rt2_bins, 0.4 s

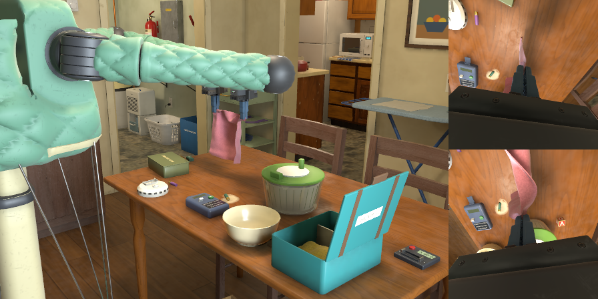R 799 -105 311, 0 1 -100, 100 4 0, 2. L 793 76 312, 1 0 -100, 100 4 1, 3. Base. Camera -451 -1499 720, 61 74 -28, 77 -64 -1

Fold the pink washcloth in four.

0 107 134 118 128 128 122 248 110 139 112 129 130 125 247 128 128 128
